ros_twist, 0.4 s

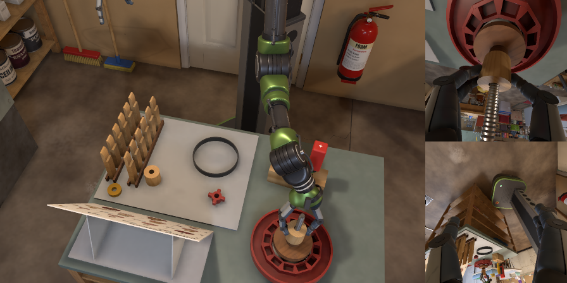R 389 -378 231, -19 25 -95, -96 -27 12, 126, tips 0 -75 146, 12 74 147, -12 74 147. L 329 742 148, 32 31 -90, -78 62 -6, 44, tips 0 31 145, 12 -30 146, -12 -31 147. Base. Camera 802 1046 1233, -32 -51 -80, -85 52 0

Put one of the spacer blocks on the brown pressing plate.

right_twist: {linear: {x: 0.000, y: -0.001, z: 0.000}, angular: {x: 0.00, y: 0.00, z: 0.00}}
right_gripper: {position: 0.126}
right_thumb: {thumb_x: 0.000, thumb_y: 0.000, thumb_z: 0.000}
right_index: {index_x: 0.000, index_y: 0.000, index_z: 0.000}
right_middle: {middle_x: 0.000, middle_y: 0.000, middle_z: 0.000}
left_twist: {linear: {x: 0.000, y: 0.001, z: -0.012}, angular: {x: 0.00, y: 0.00, z: 0.00}}
left_gripper: {position: 0.047}
left_thumb: {thumb_x: 0.000, thumb_y: 0.046, thumb_z: 0.010}
left_index: {index_x: 0.000, index_y: -0.037, index_z: 0.007}
left_middle: {middle_x: 0.000, middle_y: -0.039, middle_z: 0.007}
cmd_vel: {linear: {x: 0.000, y: 0.000}, angular: {z: 0.000}}
